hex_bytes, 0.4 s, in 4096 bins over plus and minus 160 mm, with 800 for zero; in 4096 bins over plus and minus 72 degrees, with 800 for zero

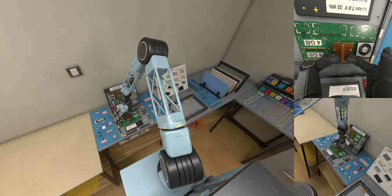R -199 910 635, -8 100 -4, -88 -9 -47, 13, tips 0 -19 158, 30 120 162, 0 17 160, -30 122 159. Base. Camera 935, 0 72 69, 100 0 0

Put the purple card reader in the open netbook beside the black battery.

8148F774C80E7C6808CF480079E8008008237F2800869801800800800800800800
